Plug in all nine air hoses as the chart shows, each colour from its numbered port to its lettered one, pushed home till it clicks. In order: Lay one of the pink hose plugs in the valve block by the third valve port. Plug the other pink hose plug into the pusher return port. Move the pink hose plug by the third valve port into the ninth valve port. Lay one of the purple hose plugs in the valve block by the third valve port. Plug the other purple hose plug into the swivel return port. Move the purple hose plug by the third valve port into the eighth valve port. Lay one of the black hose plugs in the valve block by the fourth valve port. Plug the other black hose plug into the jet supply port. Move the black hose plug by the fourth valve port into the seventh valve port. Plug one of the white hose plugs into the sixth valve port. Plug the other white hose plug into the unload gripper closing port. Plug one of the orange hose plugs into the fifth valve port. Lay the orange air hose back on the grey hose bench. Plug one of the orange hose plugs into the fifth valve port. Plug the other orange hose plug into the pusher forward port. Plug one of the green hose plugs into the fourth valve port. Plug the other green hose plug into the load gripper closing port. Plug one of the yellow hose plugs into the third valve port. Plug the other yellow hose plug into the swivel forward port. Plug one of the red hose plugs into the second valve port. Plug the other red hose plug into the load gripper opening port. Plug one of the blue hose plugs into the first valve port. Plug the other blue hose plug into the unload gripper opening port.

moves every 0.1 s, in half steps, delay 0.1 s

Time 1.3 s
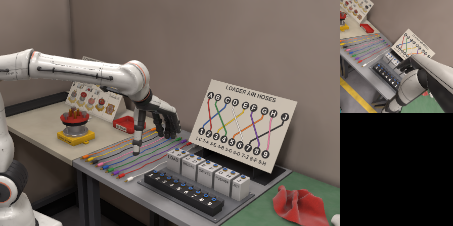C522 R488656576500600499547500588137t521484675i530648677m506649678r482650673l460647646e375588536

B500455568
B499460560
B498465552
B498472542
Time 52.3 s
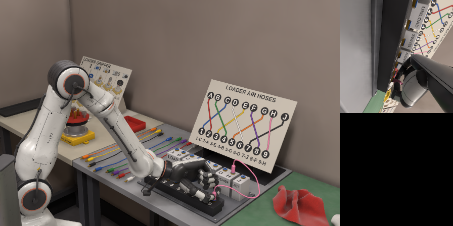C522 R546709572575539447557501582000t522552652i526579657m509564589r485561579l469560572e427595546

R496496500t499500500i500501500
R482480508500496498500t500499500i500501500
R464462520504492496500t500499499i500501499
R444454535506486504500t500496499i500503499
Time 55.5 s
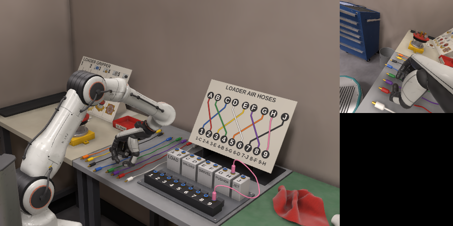C522 R454719642477593472425501566008t524546654i525588657m508561605r486557594l469556585e437612574

hold
hold
hold
hold
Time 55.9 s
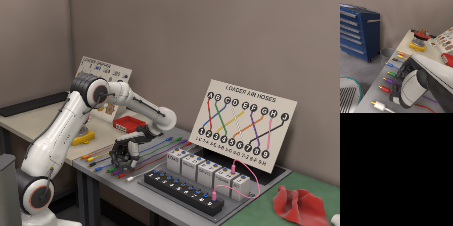C522 R454721642476593472425500566008t524546654i525588657m508561605r486557594l469556585e438613575

hold
R500498498
hold
hold
R500498498
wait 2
R500500498500502500500
R500506498500504500500
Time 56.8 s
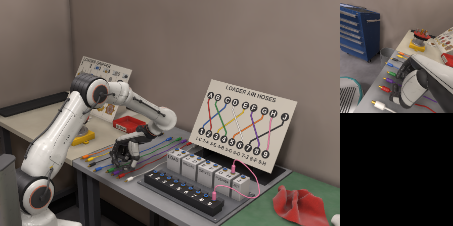C522 R454721642476593472425500566008t524546654i525588657m508561605r486557594l469556585e438613575

R500510496500506500500
R500510496500506500500
R500508498
R498506498
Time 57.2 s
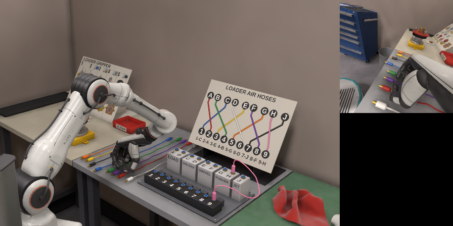C522 R454723642475593473427500569008t524546654i525588657m508561605r486557594l469556585e438613574

R498506498
R500506498
R500508498
R500508498
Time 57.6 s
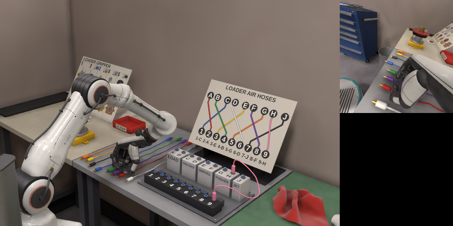C522 R454725642475593473427500569007t524546654i525588657m508561605r486557594l469556585e439614575

R498508498t500499500
R498498498
hold
Rt499500501i499500500
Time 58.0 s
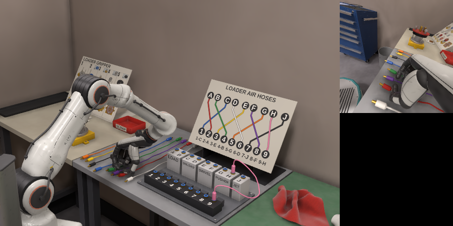C522 R454725642475593473427500569008t525546654i525588656m508561605r486557594l469556585e439614575

hold
R500498498
hold
hold
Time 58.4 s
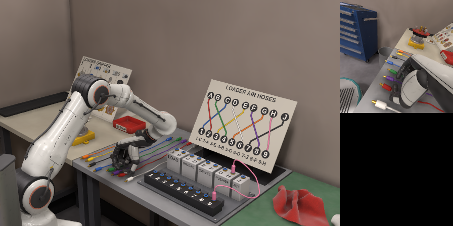C522 R454725642475593473427500569008t524546655i525588656m508561605r486557594l469556585e439614575

R498496496
R492496490
R480496478t500499500i500499500
R476498474
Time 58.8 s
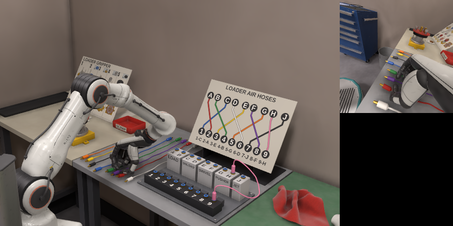C522 R452724640475593473427500569008t524546655i525588657m508561605r486557594l469556585e437612573

R484500482
hold
hold
Rt501500500
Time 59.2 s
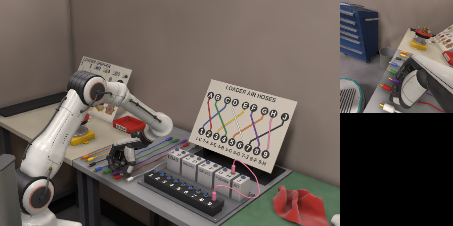C522 R450725638475593473427500569008t524545655i525588657m508561605r486557594l469556585e436610572

R498500498
Rt500505500i500495500
hold
R500498498i501495500
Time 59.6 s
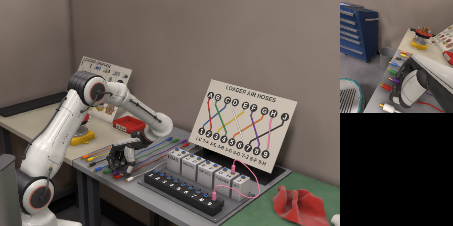C522 R450725638475593473427500569003t525549655i525585657m508561605r486557594l469556585e436610572

Rt500503500i501494500
hold
Rt500503500i500498500
Rt500505497i501493496m500500499r500500499l501500499
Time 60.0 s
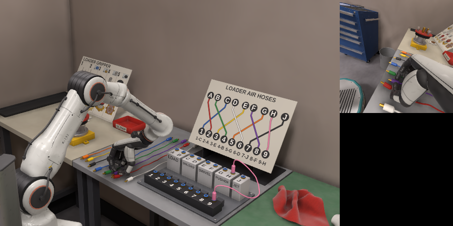C522 R450725638475593473427500569000t525551655i526581658m508561605r486557594l469556585e436610572

Rt502515492i503484491m500500496r500500496l501500497
Rt503524487i505476485m500500495l501501496
Rt503525486i505476485m500500495r500500496l501501496
Rt503523487i504478486m500500495r500500496l501501496
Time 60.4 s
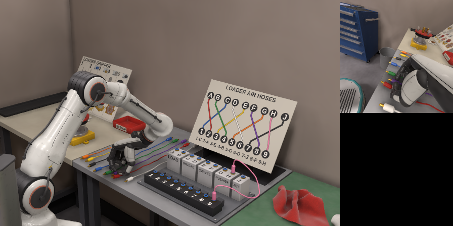C522 R450725638475593473427500569000t525552654i526579656m509562600r486557590l470557580e436610572

Rt502519490i504481489m500500496r500501496
R498498498t502515493i503485492m500500496r500501496l500501497
R498496498t501512495i502488494m500500496r500501496l500501497
R496480500t501512494m500500496r500501496l500501497
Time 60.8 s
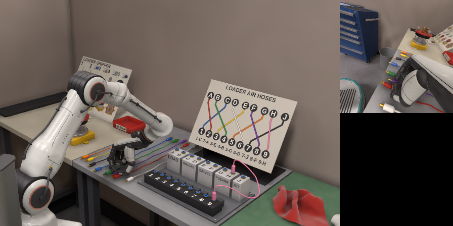C522 R450724638475593473427500569000t525552655i527579657m509562594r486558584l470558576e436610572

R490454502m500500496r500501496l500501497
R478426506502504494500m500501497l500501497
R464408510502508488500m500502497r499502498
R448400517502512482500t502515493i503485492
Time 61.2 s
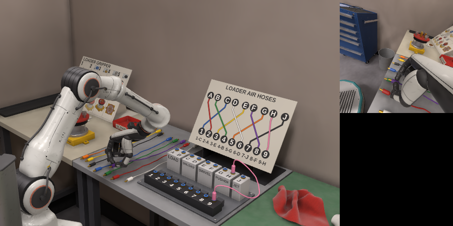C522 R446711640478594475430503571000t525552655i526579657m509563590r486559580l469559573e428603566

R436398521502514478500t502518491i503483490r499502499
R430402523502516476500t502520489i503480488
R430408523504518476500t502523487i501478486
R428410523504518474500t504525485i500477484
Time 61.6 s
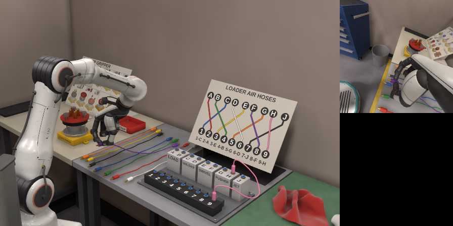C522 R432690645493597478441514579000t524552655i529578657m509564589r485561580l469559572e411592552

R430418521504518474500t505526484i503476483
R434424523504518474500
R436428521504516474500
R438424519504518474500
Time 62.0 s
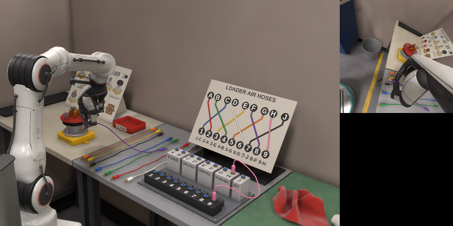C522 R419673650510597479456523587000t523552655i526578657m509564589r485561580l469559572e401589540

R442420513506518472500
R472434492506518470500
R512450466504520468500
R547482447504522468500
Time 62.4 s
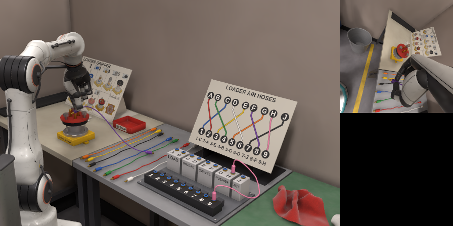C522 R414659649530593479476528593000t523552655i526578657m509564589r485561580l469559572e397588531

R569512441504524466500
R581534441502524464500
R581542443502522464500
R579548445502522464500
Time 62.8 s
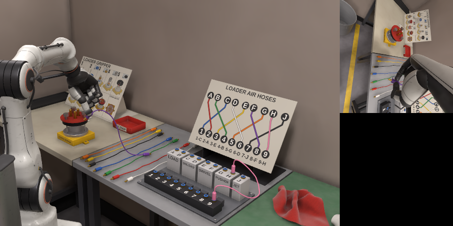C522 R431663637548584475500528596000t523552655i526578657m509564589r485561580l469559572e397588519

R581550445502522464500
R581550447502522464500
R583552447502522464500
R583552449502522466500
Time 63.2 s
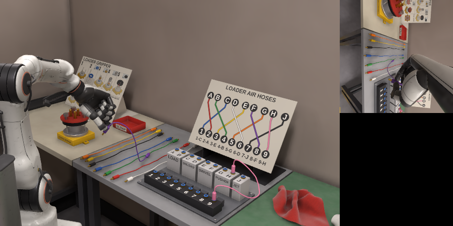C522 R449673625563571468524522595000t523552655i526578657m509564589r485561580l469559572e396589515

R587552449502522466500
R589554449500520466500
R591556449500520468500
R595554453500518470500
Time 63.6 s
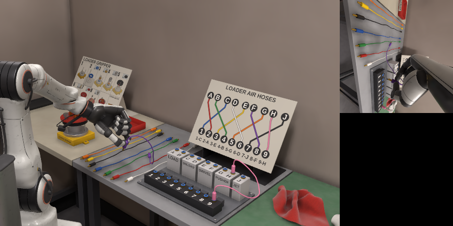C522 R469683614571556458543513590000t523552655i526578657m509564589r485561580l469559572e396588522

R601554455500518470500
R600550465502516474500
R600546479502512478500
R592542491500510482500
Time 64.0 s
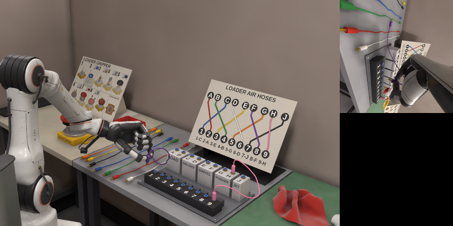C522 R491692608575544450555502584000t523552655i526578657m509564589r485561580l469559572e401589539

R580538501498506488500t507527485
R562536503
R544538501
R522528498
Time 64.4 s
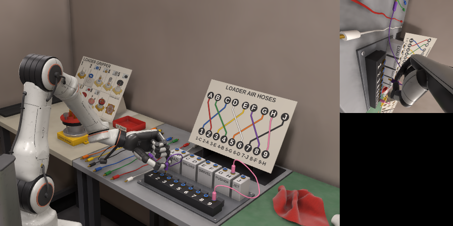C522 R504700609575540447557500582000t524552655i526578657m509564589r485561580l469559572e409592553

R508514494500500498500
hold
Rt506523487i505479487m500501499r500501499l500500499
Rt505519490i504483490m500501497r500501497l500501498
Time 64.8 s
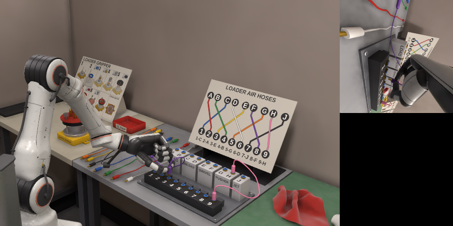C522 R505701609575539448557500582000t524552655i526578657m509564589r485561580l469559572e410593554

R502500498t504514493i503487493
Rt503513493i502488493m500500499r500501499
Rm500500501l501500501
R502504498
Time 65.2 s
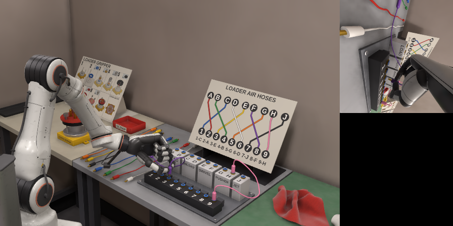C522 R506702609575539447557500582000t525552655i526578657m509564587r486562578l468560570e410593554

R504510498
R502512498m500500502r500500501l501499501
R500510500
R498510500
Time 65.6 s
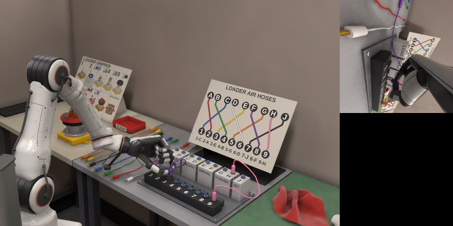C522 R506704609576539447557500582000t524552655i526578657m509564589r486562579l469560572e411594556

R498510498t504514493i503487493
R500498498t505518491i503484490
Rt506520490i504482489
hold
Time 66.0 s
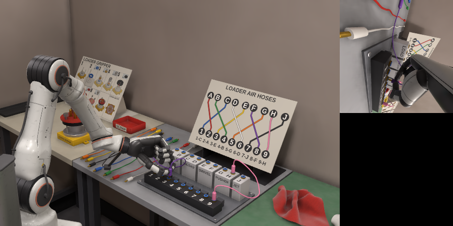C522 R506704609575539448557500582000t525552655i526578657m509565589r486562579l469559572e411594556

Rt504520490
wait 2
Rt504518491i503484491m500500499r499500499
R500498498t503513494i502488494
R498496498
R496496498
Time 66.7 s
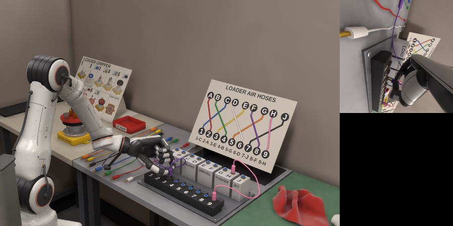C522 R506704609575539447557500582000t525552655i526578657m509565588r485561579l469559572e411594556

R496498500
R498504500
R498508500
R500508498
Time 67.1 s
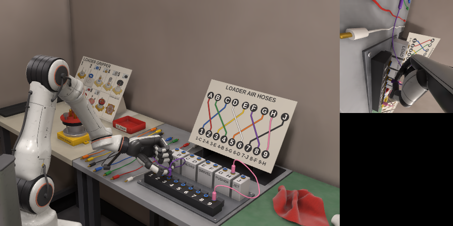C522 R505704609575539448557500582000t525552655i526578657m509564588r485561579l469559572e411594557

R500506498t504515493i503487493m500500501
Rt504517491i503485491
Rt504520490i504482489
Rt504522488i504480487
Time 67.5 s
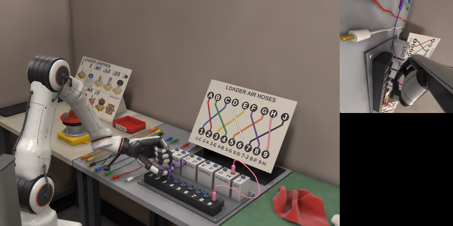C522 R505705609575539448557500582000t524552655i526578657m509564589r485561579l469559572e411594557

R500504498t505526485i505477484
R500508498496500502500t506527484i506476483
R500512498
R500510498496500502500
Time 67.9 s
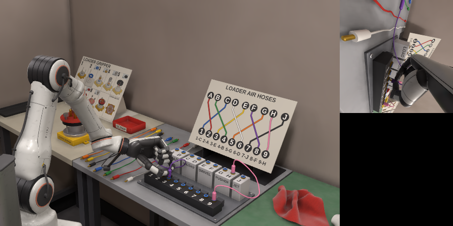C522 R505705609575539447557501582000t524552655i526578657m509564589r485561579l469559572e412594558

hold
hold
R500502498t504521489i504481488
R500500498t501507497i501493497
R500498498t500499500i500501500l500500501
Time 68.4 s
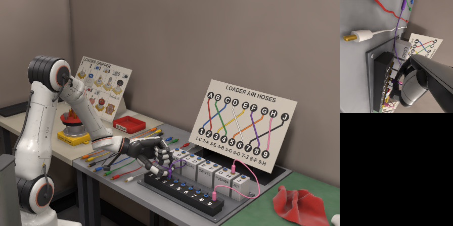C522 R505705609575539447557503582000t524552655i526578657m509564589r485561579l469559572e412594557

R498496500t500498500l500500501
R486478508t500498500i500502500l501500500
R472460524504502502500t500498500i500502500l501500500
R467454544514506512500t500495500i499507500m500499503r500499502l501499502
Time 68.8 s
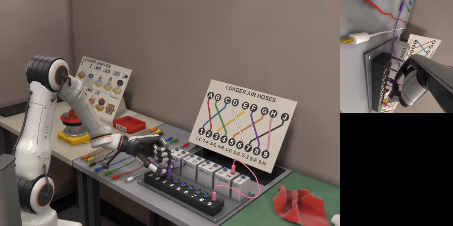C522 R502701612575540447557502582002t524550655i526580657m509565589r485561579l469559572e409593555

R469460562522508520500i499508499m500498509r500498506l501497504
R473472574528510526500m500497511r501495507l501497508
R479484580534512530500t500499499m500499510r500498508l501499504
R483490576536514532500m500500507l501500502
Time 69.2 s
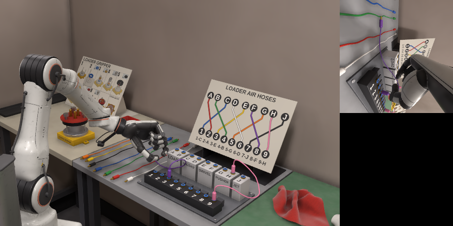C522 R496697627562562452564497577009t524545655i525588657m509561600r486557587l469556579e407592553

R485490572536514532500i500499500m500500503r500500506l501500502
R487490568538512532500m500500503r500500503
R489492564540512531500t500501500r500500503l500500502
R489492562538514532500r500500502l500500502
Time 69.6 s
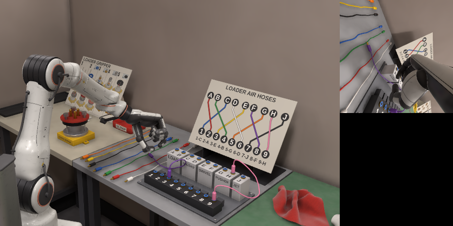C522 R491696644540585467572493569008t524545654i525588657m509561605r486557592l469556581e409593555

R487494562538514534500l500500502
R489500562540512533500l501500502
R489504560540512531500l501500502
R489512562538514532500
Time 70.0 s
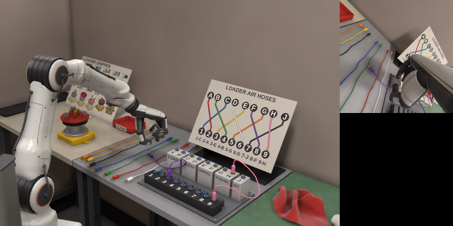C522 R487697659515598490581494559008t524546654i525588657m509561605r486557594l470556583e412594557

R489524560538514530500l500499501
R491544550536514530500
R492562538534512528500
R496572522528508522500
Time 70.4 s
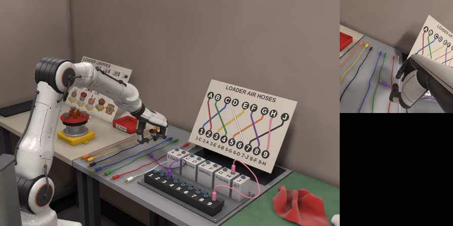C522 R484707673493599515587499550008t524546654i525588657m509561605r486557594l469555584e417597563

R498572508520506514500
R500560500512504508500
R498548498
R500526496
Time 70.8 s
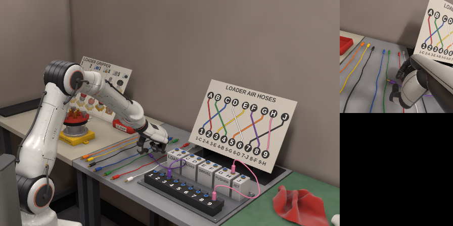C522 R483720675486596525588500547008t524546654i525588657m509561605r486557594l469555584e421601567

hold
hold
hold
hold
hold
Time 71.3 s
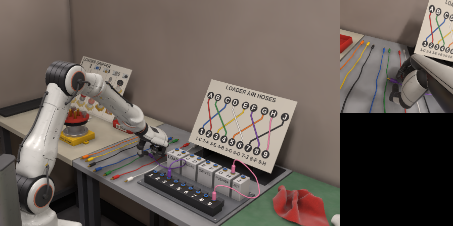C522 R483721675487596525588500547008t524546654i525588657m509561605r486557594l469555584e421601568

R500500500498500498500
R500504504494500496500
R502506506492498496500
R504506506492498496500
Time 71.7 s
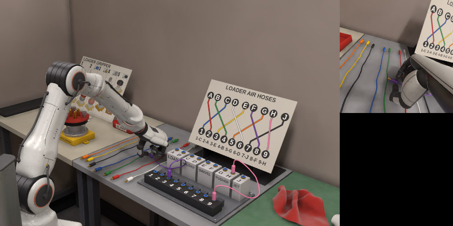C522 R484722676488597521588500547008t524546654i525588657m509561605r486557594l469555584e421602569

R502506506492500494500
R500506504
R500506500
R500508498
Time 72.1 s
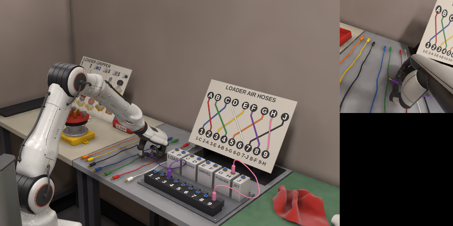C522 R484724677491598517588500547008t524546654i525588657m509561605r486557594l469555584e421603572

R500506498
R500506498
R500506498
R498508498
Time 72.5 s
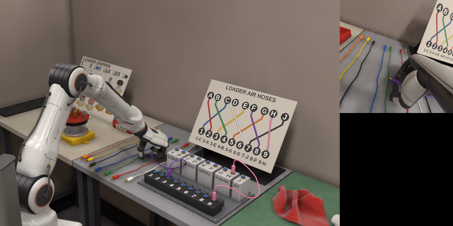C522 R484725677491598518588499548007t524546654i525588656m509561605r486557594l469555584e422604572

R500498498
Rt500499501
hold
R498498498
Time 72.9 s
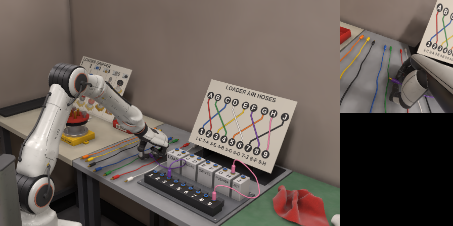C522 R484725677491598518588500547007t524546654i525588657m509561605r486557594l469555584e422604572

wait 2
Rt500502500i500497500
Rt500505500i500495500
hold
Ri501495500
Rt500502500i501495500
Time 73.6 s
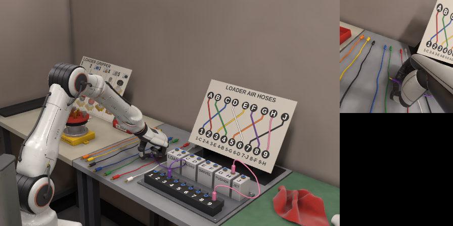C522 R484725677491598518588500547001t524550654i525583657m509561605r486557594l469555584e422604572

Rt501501499i501496498
Rt502511494i502489493m500500497r500500497l501501497
Rt503521488i504481487m500499495r500500496l501501496
Rt503524487i504479487r500500496
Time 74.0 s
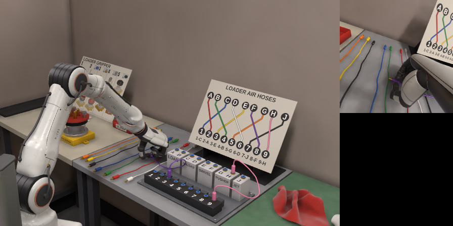C522 R484725677491598518588500547000t525552653i526580655m509561602r486557591l470556582e422604572

R500496498t503524487i504479488m500500495r500500496l501501496
Rt503523488m500500495r500500496
R500496498m500500496r500501496l501501497
R500492496i503478487m500500496r500501496l500501497
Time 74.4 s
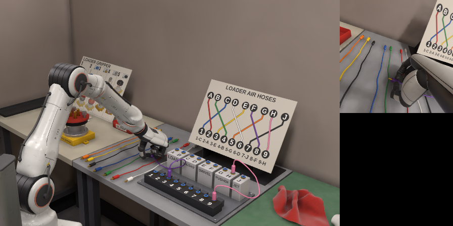C522 R484725677491598518588500547000t525553653i527580656m509561596r486557586l470557578e422604572

R502468492m500500496r500501496l500501497
R508440486498498500500
R516414480494496496500m500501497r499501497l500501497
R524404474488496490500
